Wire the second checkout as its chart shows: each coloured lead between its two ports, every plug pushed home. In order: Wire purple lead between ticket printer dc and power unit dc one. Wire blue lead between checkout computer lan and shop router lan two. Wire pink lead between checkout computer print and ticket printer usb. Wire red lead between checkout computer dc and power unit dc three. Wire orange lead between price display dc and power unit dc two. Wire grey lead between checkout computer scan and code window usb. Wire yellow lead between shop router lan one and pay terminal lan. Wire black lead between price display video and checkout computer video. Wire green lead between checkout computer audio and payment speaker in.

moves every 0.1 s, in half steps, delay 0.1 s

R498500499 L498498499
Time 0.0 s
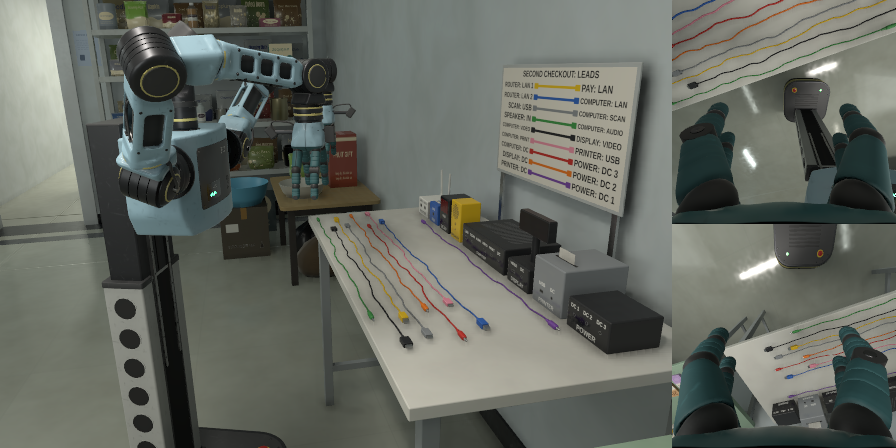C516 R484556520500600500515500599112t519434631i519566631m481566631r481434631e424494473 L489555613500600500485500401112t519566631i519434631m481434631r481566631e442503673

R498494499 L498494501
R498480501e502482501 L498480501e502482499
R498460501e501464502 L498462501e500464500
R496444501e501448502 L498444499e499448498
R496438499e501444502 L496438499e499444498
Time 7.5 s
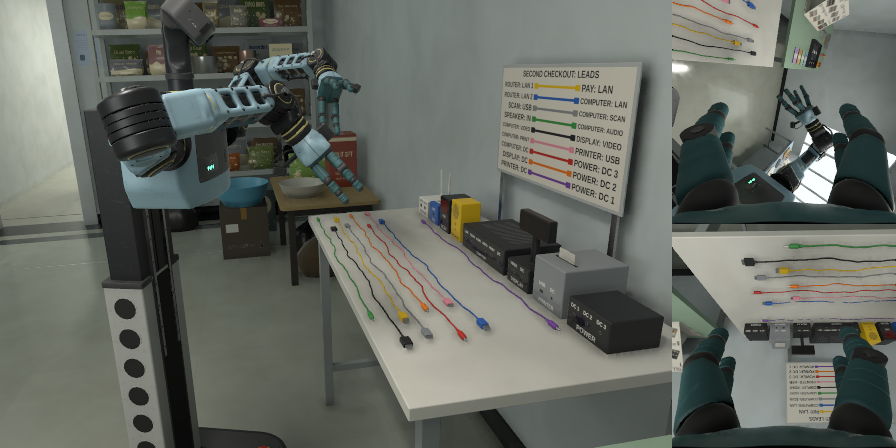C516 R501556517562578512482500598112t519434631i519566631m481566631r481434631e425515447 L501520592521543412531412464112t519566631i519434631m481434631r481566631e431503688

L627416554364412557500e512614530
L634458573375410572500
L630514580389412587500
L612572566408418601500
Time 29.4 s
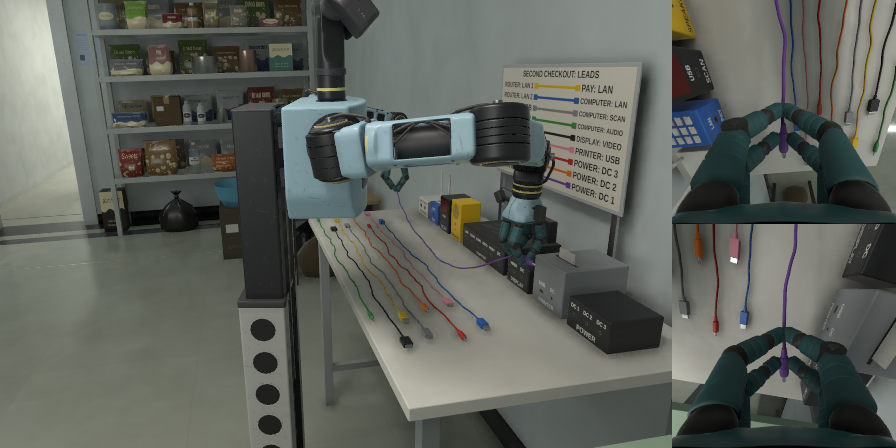C516 R597598517498600504592500540000t519496630i519505631m481511630r481490630e560524456 L551598692500600495400499494000t519503631i519494632m481489631r481510630e482526664

B504481481
hold
hold
hold
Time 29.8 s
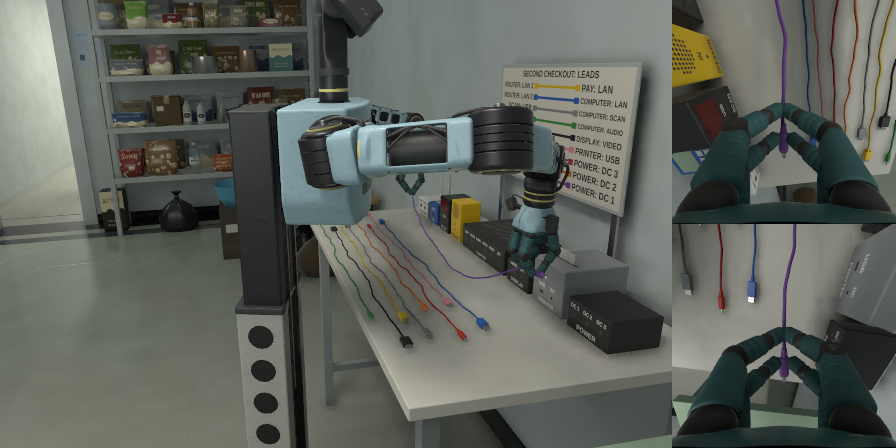C516 R596598505498600505594500535000t519496630i519505631m481511630r481490630e556524441 L559598681500600496400499499000t519503631i519494632m481489631r481510630e491526654

hold
hold
L499494490
hold
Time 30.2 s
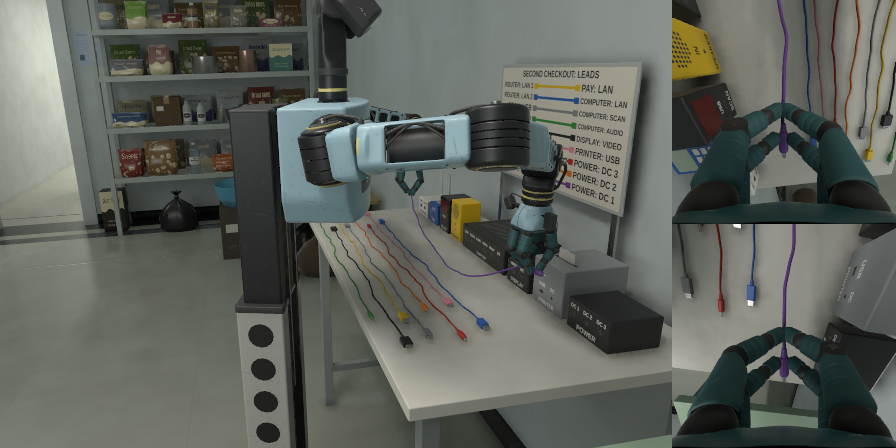C516 R597598506498600504594500535000t519496630i519505631m481511630r481490630e556524442 L559599683500600495400499499000t519503631i519494632m481489631r481510630e491526655

hold
hold
hold
hold
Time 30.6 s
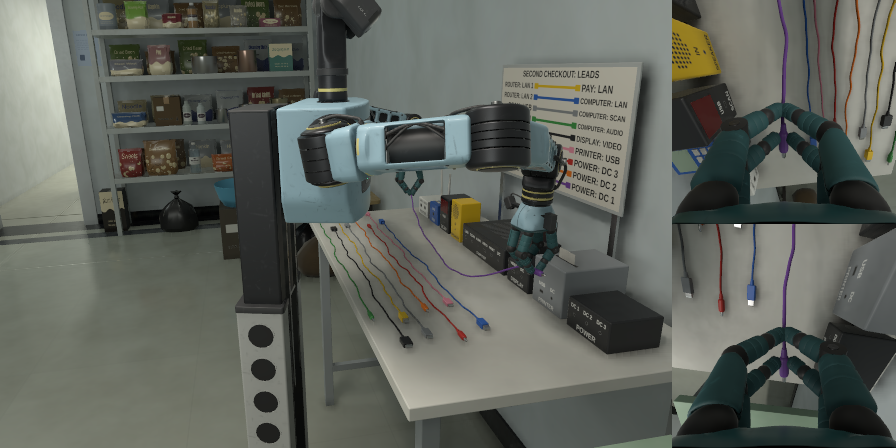C516 R596598506498600504594500535000t519496630i519505631m481511630r481490630e556524442 L559599683500600495400500499000t519503631i519494632m481489631r481510631e491526655

hold
hold
hold
hold
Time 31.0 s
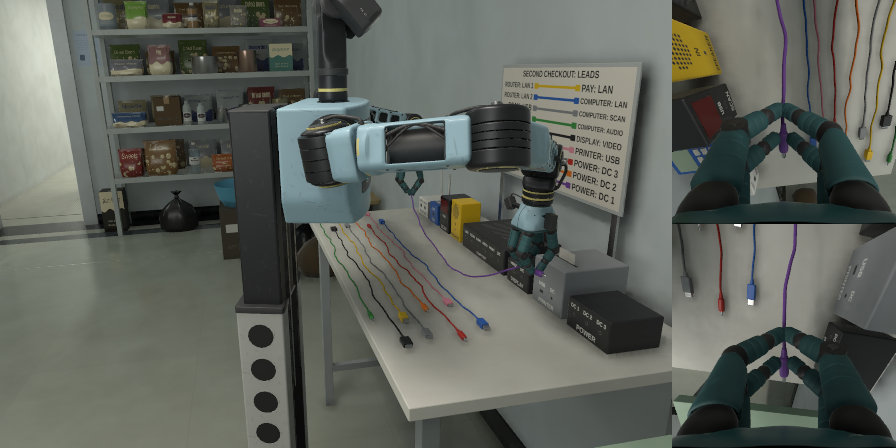C516 R597598506498600504594500535000t519496630i519505631m481511630r481490630e556524442 L559599682500600495400500499000t519503631i519494632m481489631r481510630e491526655

hold
R498506499500488500500 L516514460
R499514496500476500500 L532528421
R499520496500468500500 L546542390
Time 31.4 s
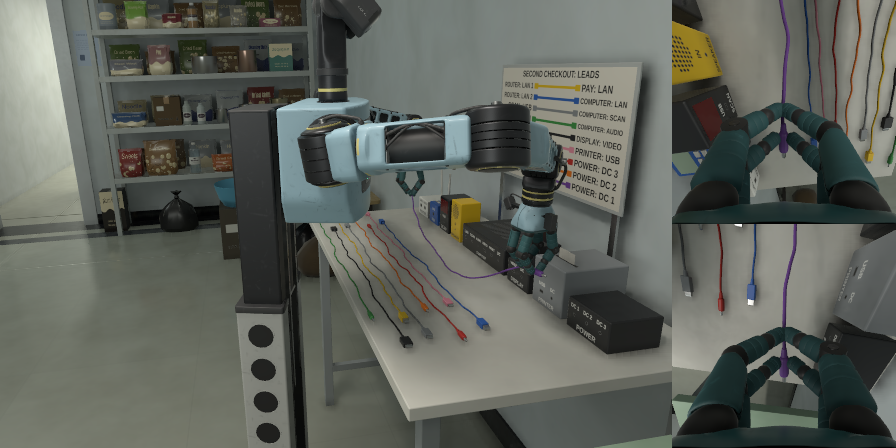C516 R596599506498600504592500538000t519496630i519505631m481511630r481490630e556524442 L560600680500600495400500499000t519503631i519494632m481489631r481510630e491526655

R501520496502466499500 L548542381
R499520496502464499500 L546540375499504498500
R499520496499464498500 L541534372499510498500
R497520497499464498500 L532526371499524498500
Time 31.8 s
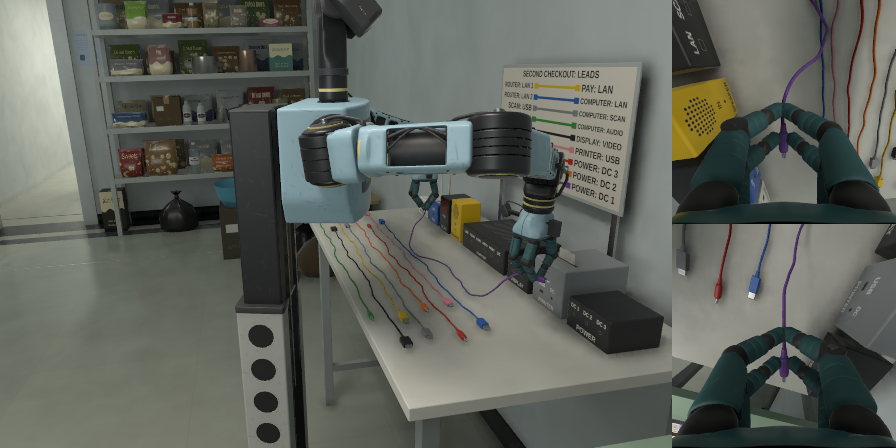C516 R597602505497600504583500556000t519496630i519505631m481511630r481490630e556527442 L569607660499600496400499500000t519503631i519494632m481489631r481510630e496526656

R499520496499464498500 L527518368498536499500
R499520496500464500500 L521510366498544499500e545520506
R499522496500464500500 L518506364498546499500
R499522496500464500500 L516502365500546500500
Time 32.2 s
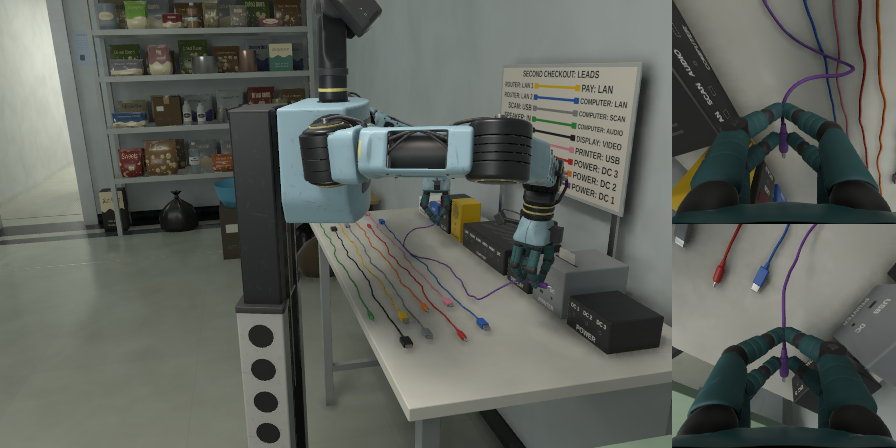C516 R597606505497600503570500572000t519496630i519505631m481511630r481490630e557529443 L574610638499600496402500520000t519503631i519494632m481489631r481510630e503528657

R499522496500464500500 L514502365500548500500
R500520494500464500500e501508504 L515500367500548500500
R500520494502464499500e504508507 L513502368498548501500
R500520494502464499500 L515500367498546499500
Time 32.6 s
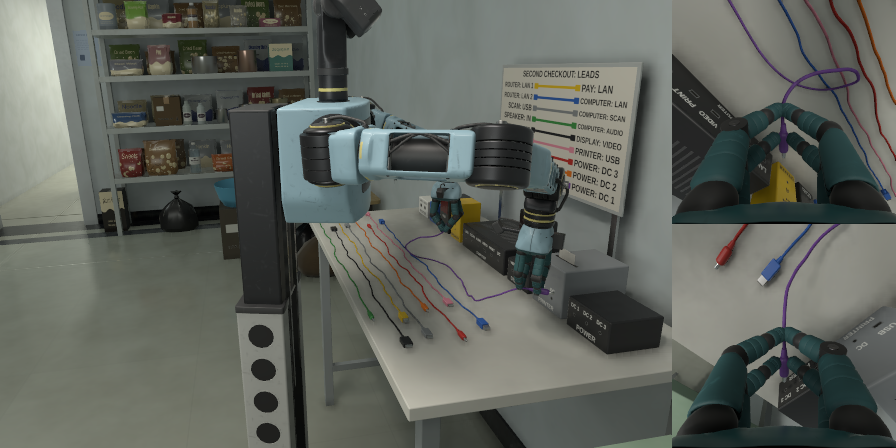C516 R597610504496600502553500585000t519496630i519505631m481511630r481490630e557531443 L576611616498600497411499546000t519503631i519494632m481489631r481510630e514532657

R500520494500464500500 L515500367498546499500
R500522494500464500500 L515502367499548498500
R500522494500466500500 L515502367500548500500
R500522494500466500500 L515502369500548500500
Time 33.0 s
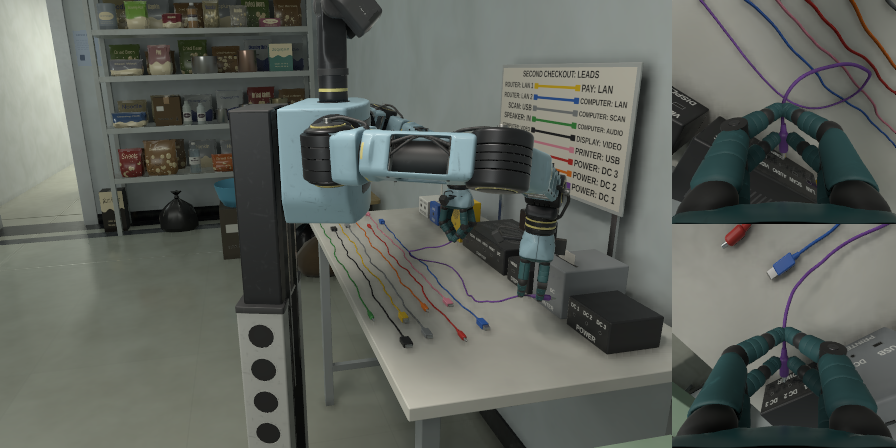C516 R598613504495600502534500594000t519496630i519505631m481511630r481490630e558533444 L579612594497600497427500568000t519503631i519494632m481489631r481510630e530537654

R500520494499464498500 L517500369498546501500e610528434
R500520494499464498500 L517500369498546499500
R500520494499464498500 L517500369498546499500
R500522494500464500500 L516502371499548498500
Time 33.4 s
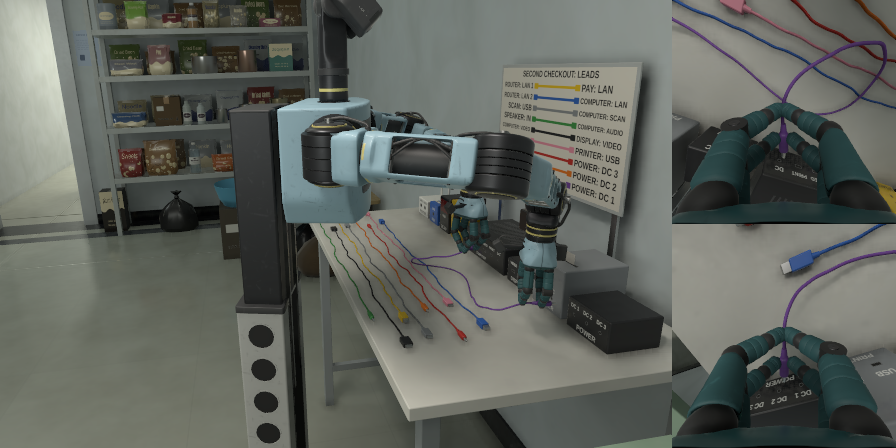C516 R598617503495600500514500599000t519496630i519505631m481511630r481490630e558535445 L583612573496600498448500585000t519503631i519494632m481489631r481510630e549543643

R502522493500464500500 L518504370499548498500
R503520495500464500500 L523510373499546498500
R503522495502466499500e502510508 L526518378498542499500
R503526495502472499500e506510513 L529526394498528499500
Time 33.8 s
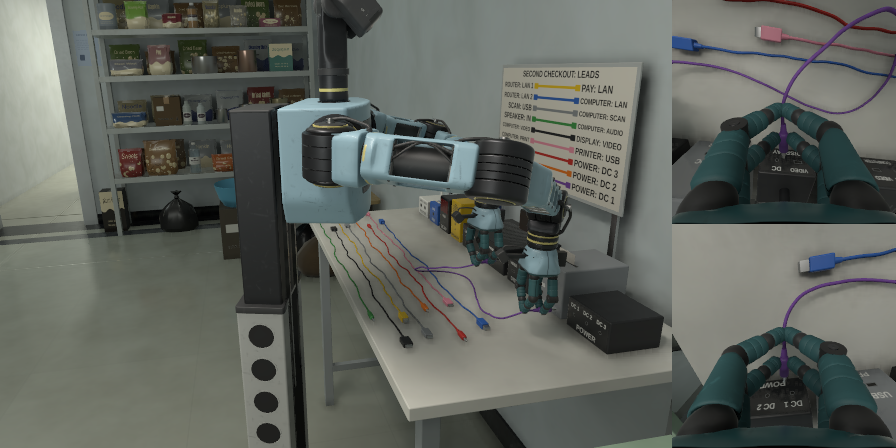C516 R599621502495600499493500600000t519496630i519505631m481511630r481490630e558537446 L586613551496600499472499596000t519503631i519494632m481489631r481510630e564547626

R503530497500480500500e504514513 L526530416e535516416
R502524499 L517522450499506498500
L508512477
R498504501499498498500
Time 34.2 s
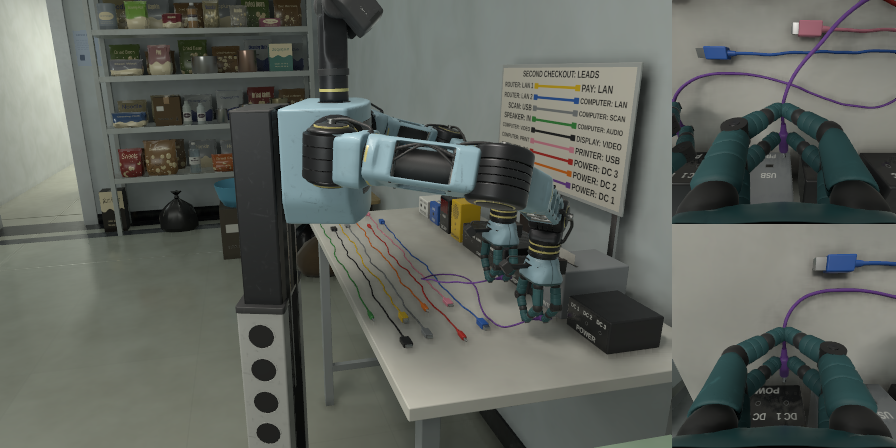C516 R600626501495600499482500598000t519496630i519505631m481511630r481490630e559539447 L590618538495600500482499598000t519503631i519494632m481489631r481510630e571550611

hold
hold
hold
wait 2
R518498505
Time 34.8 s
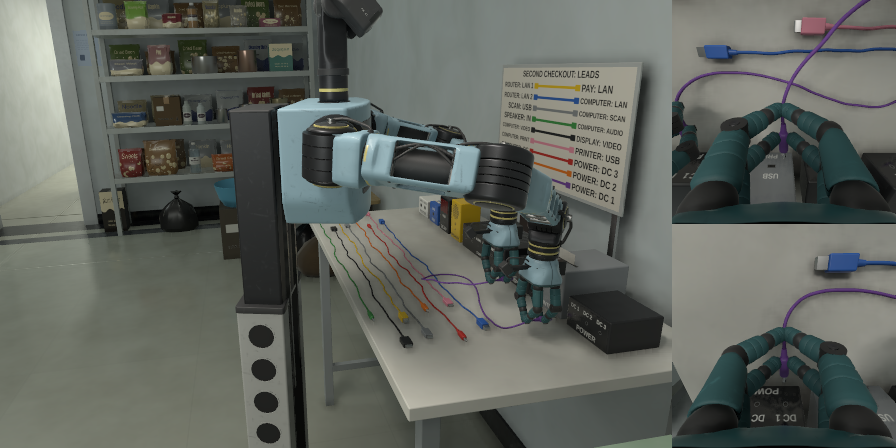C516 R600626501496600499482500598000t519496630i519505631m481511630r481490630e559539447 L591618538496600499482500598000t519503631i519494632m481489631r481510630e571550611

R540498510
R551498513
R547498512
R534498509
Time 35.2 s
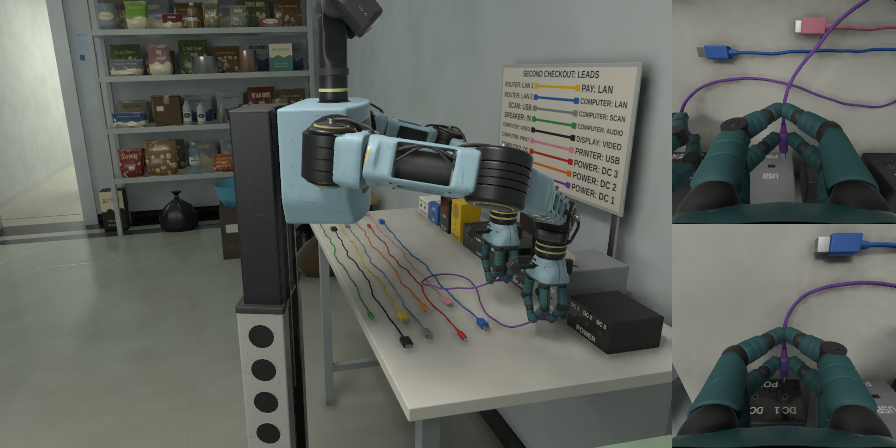C516 R605626503495600499482500598000t519496630i519505631m481511630r481490630e560541451 L590618538496600499482500598000t519502631i519494632m481489631r481510631e571550611

R524498506
R518498503
R515498502
hold
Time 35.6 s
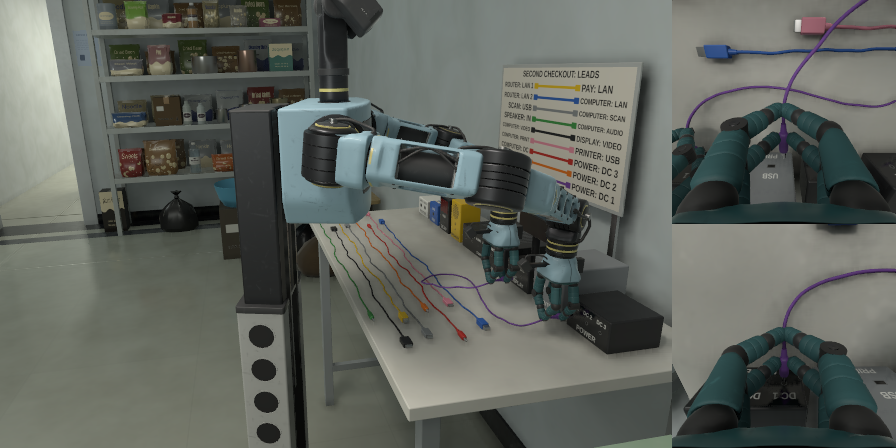C516 R610626504495600499482500598000t519496630i519505631m481511630r481490630e561542456 L591618538496600499482500598000t519502631i519494632m481489631r481510631e571550611

hold
hold
R502500501
hold
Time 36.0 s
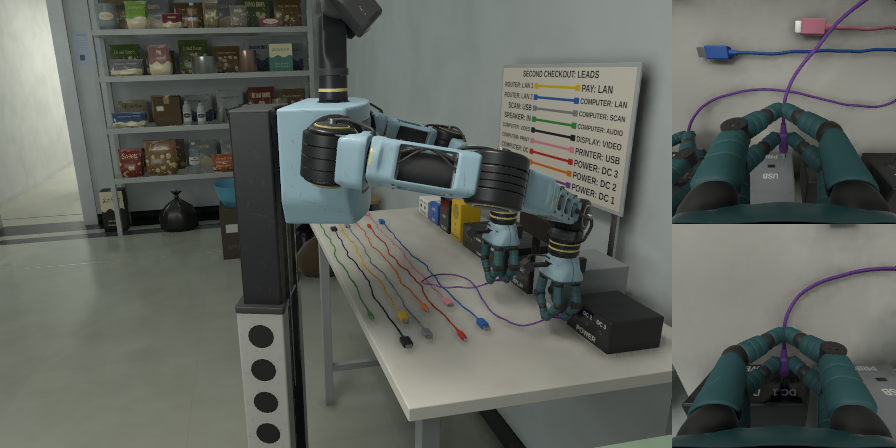C516 R611626504495600499482500598000t519496630i519505631m481511630r481490630e561543457 L590618538496600499482500598000t519502631i519494632m481489631r481510631e571550611

hold
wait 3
R506498500
R511496503
R516496504
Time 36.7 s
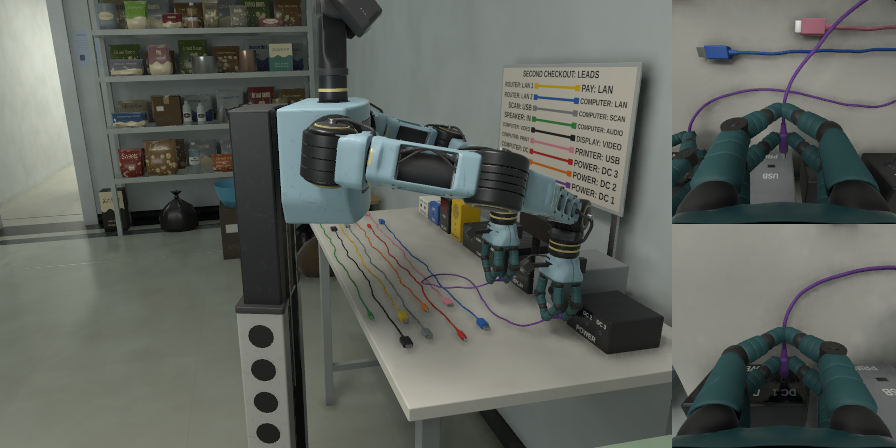C516 R612626504495600499482500598000t519496630i519505631m481511630r481490630e561543457 L590618538496600499482500598000t519502631i519494632m481489631r481510631e571550611

R518496503
R519498503
R519498503
hold
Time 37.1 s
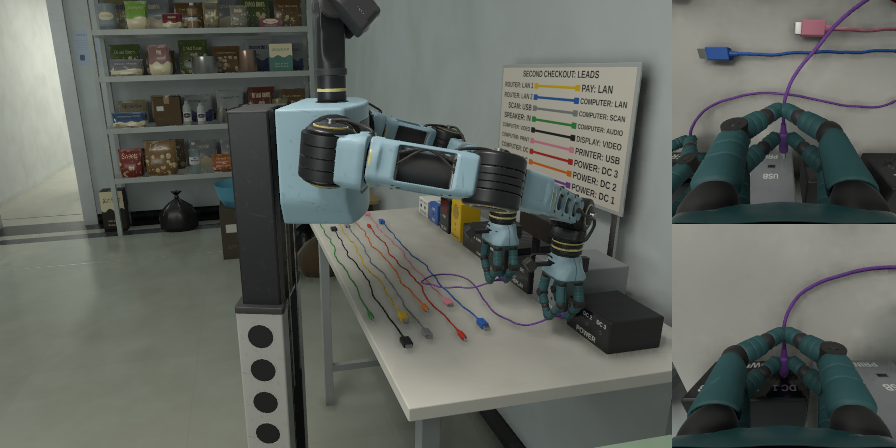C516 R613626504495600499482500598000t519496630i519505631m481511630r481490630e561544459 L590618538496600499482500598000t519502631i519494632m481489631r481510631e571550611

hold
hold
hold
hold
hold
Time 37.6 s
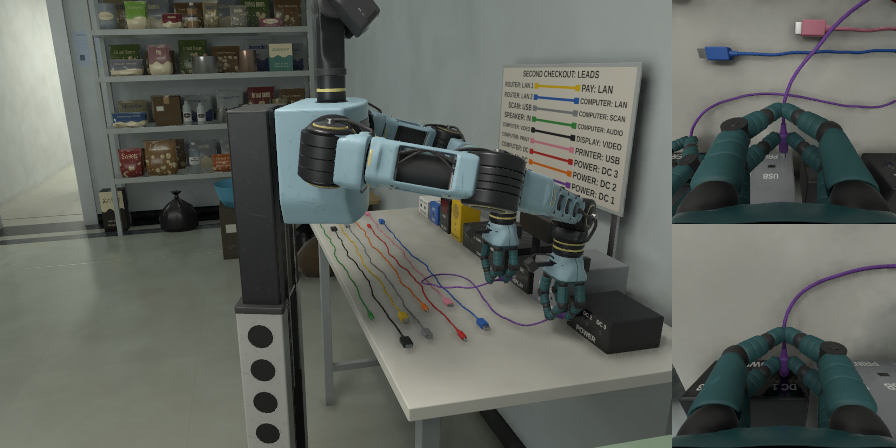C516 R613626504495600499482500598000t519496630i519505631m481511630r481490630e561544460 L590618538496600499482500598000t519502631i519494632m481489631r481510631e571550610

R502498501
R496498499
R494498500
hold
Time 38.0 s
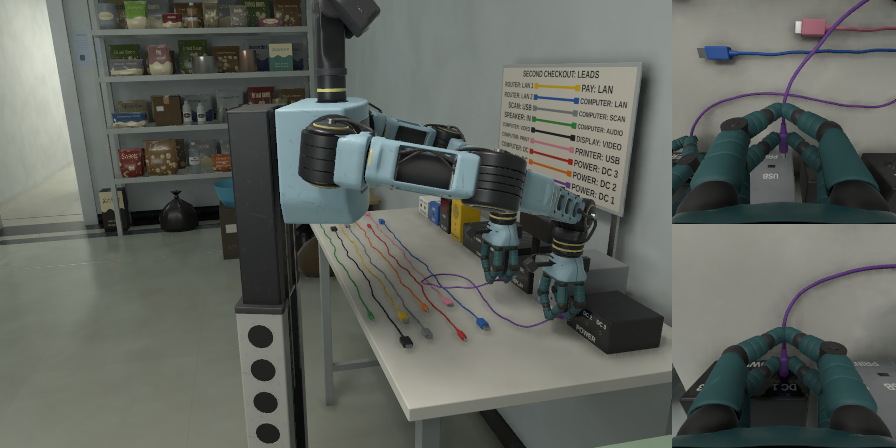C516 R613626504495600499482500598000t519496630i519505631m481511630r481489630e561544459 L590618538496600499482500598000t519502631i519494632m481489631r481510631e571550611

hold
hold
hold
hold
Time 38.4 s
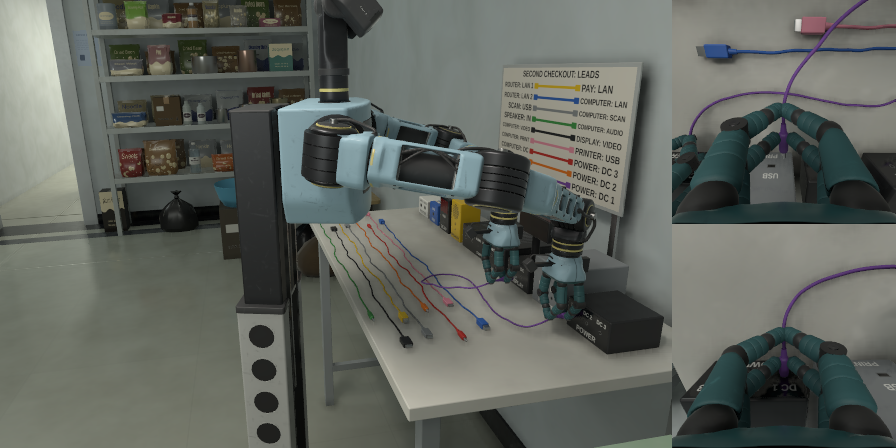C516 R613626504495600499482500598000t519496630i519505631m481510630r481489630e561543458 L591618538496600499482500598000t519502631i519494632m481489631r481510631e571550611

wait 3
R498498501t500522485i500465471m500466476r500534476
R498496501t500503495i500488490m500487492r500514492
Rt500485501i500513499m500508500r500492500
R498494501t500481501i500519500m500513501r500487501
R498490499t500483502i500522501m500514501r500486501
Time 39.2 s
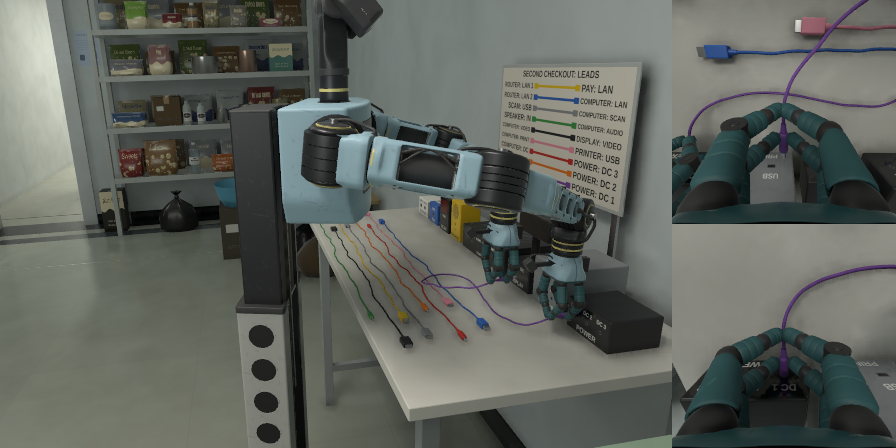C516 R613626504495600499482500598002t519490629i519508629m481513630r481486630e561543458 L591618538496600499482500598000t519502631i519494632m481489631r481510631e571550611

R495480497t500491501i500513501m500510501r500490501e501486496
R493466496502500499500i500505500m500504500r500497500e501478487
R490450493i500499500m500500501e501470481
R486438487i500499500m500499500r500501500e496464470
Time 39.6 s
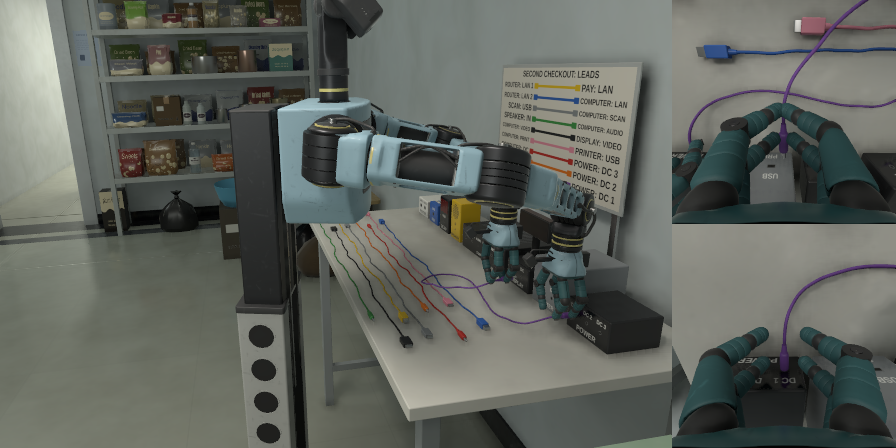C516 R613622504496600499482500598032t519477631i519524631m481524631r481476631e561541457 L591618538496600499482500598000t519502631i519494632m481489631r481510631e571550611

R481438470
R476444453501502502500 L499498498
R473456441501510502500 L503500487
R472466435501520502500 L507504471
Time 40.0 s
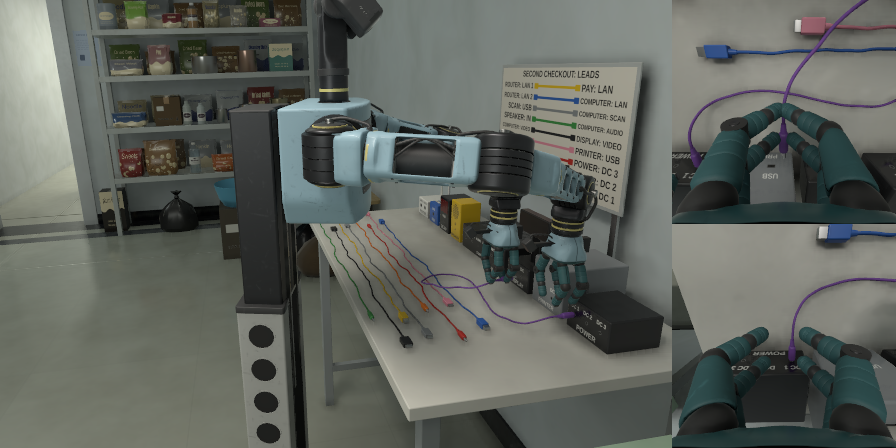C516 R610612499496600500482499598031t519477631i519523631m481523631r481477631e560535450 L591618538496600499482500598000t519502631i519494632m481489631r481510631e571550611

R471472433499526502500 L511512451
R471476433499530502500 L516516437
R471476433498530501500e468480445 L518522437
R471476433500530500500e467476447 L518526445
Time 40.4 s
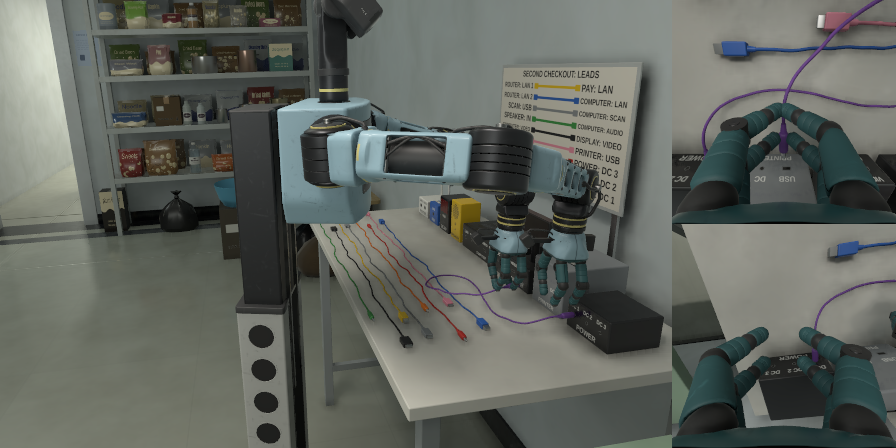C516 R605608488496600500497499600031t519477631i519523631m481523631r481477631e555532439 L593620530496600500482500598000t519502631i519494632m481489631r481510631e573552604

R471476433500530500500e462480446 L513530459498498499500
R475476439500528500500 L511528472
R482482457501520502500
R490490478 L503508495
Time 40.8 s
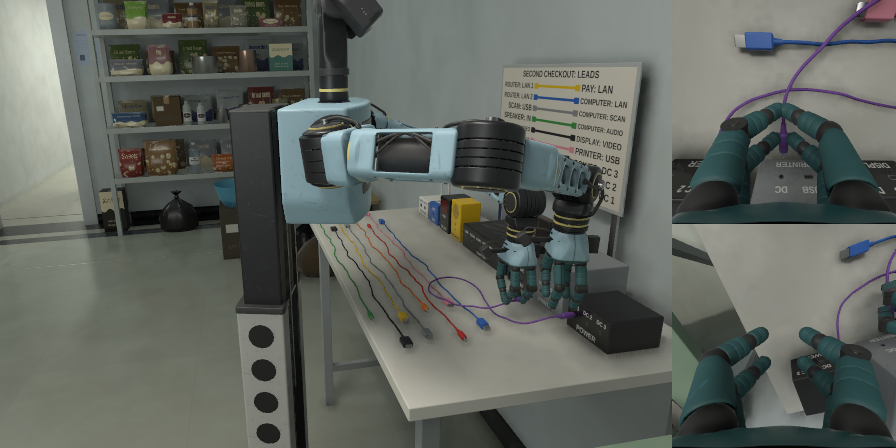C516 R601604477497600501514499599031t519477631i519523631m481523631r481477631e548528429 L596625523495600499481500598000t519502631i519494632m481489631r481510631e573554595

R494496493499504502500
hold
hold
hold
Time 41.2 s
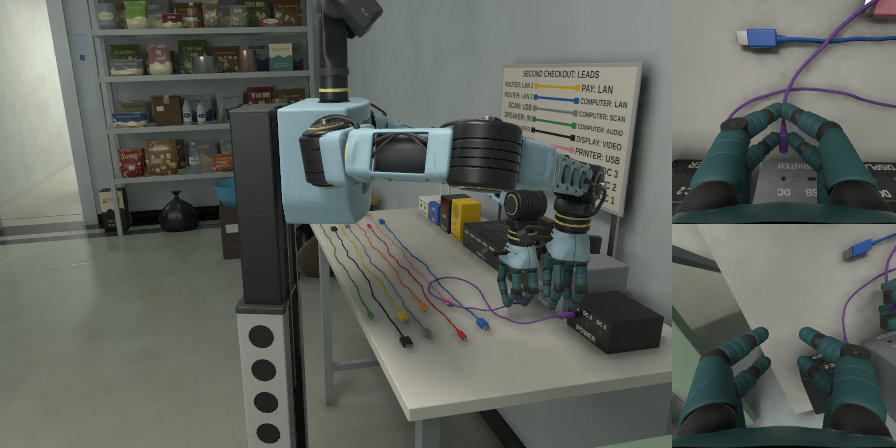C516 R601603476496600501517500599031t519477631i519523631m481523631r481477631e547528427 L596626523496600499481501598000t519502631i519494632m481489631r481510631e573555594

hold
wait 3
L520502505
L540502510
L551504513
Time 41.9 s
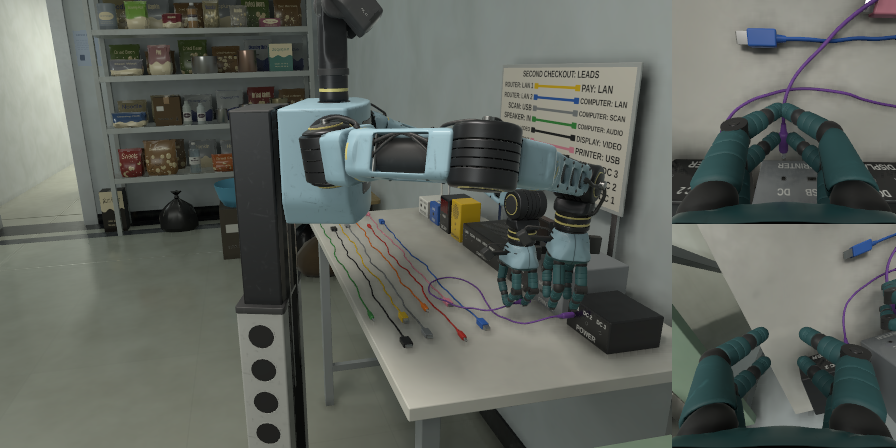C516 R600603476495600501516500599031t519477631i519523631m481523631r481477631e547528427 L597626523496600499482501598000t519502631i519494632m481489631r481510631e573555594

L547502512500502500500
L536502509
L525500508
L518498505
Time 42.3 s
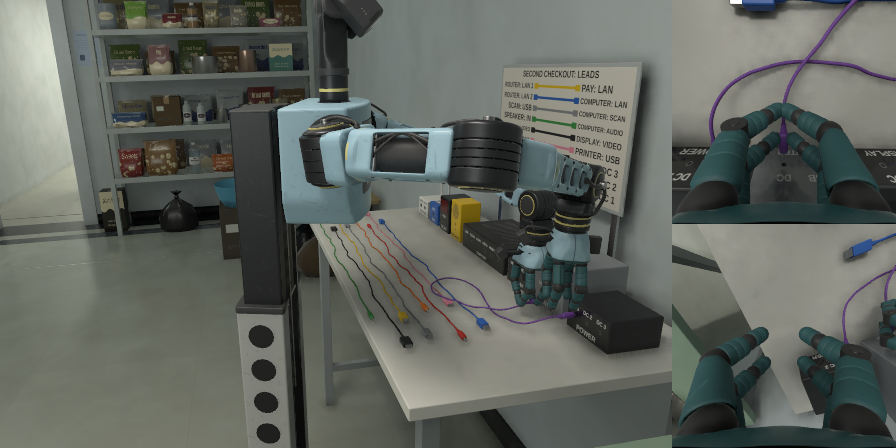C516 R601603476495600501516500599031t519477631i519523631m481523631r481477631e547528427 L605626524495600499482500598000t519502631i519494632m481489631r481510631e573555592

L514498504
L509498504
Lm500542465
hold
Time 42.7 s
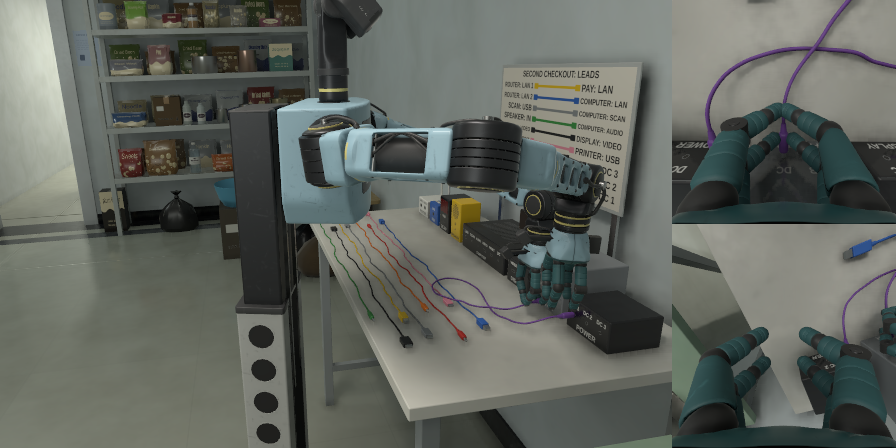C516 R600603476496600501516500599031t519477631i519523631m481523631r481477631e547527427 L607626525495600499482500598000t519502631i519494632m481489631r481510631e574555591

hold
L509498504
L514496504
L518494505
L518494505
